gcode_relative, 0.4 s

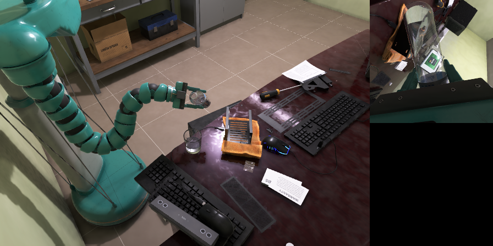R 662 3 205, 96 11 -25, 9 74 67, 58. Camera 751 -797 929, -14 66 -73, 99 14 -7

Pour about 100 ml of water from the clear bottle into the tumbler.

G91 G1 X-0.1 Y-1.3 Z16.5 A-17.0 B2.0 C-0.3 S55.0
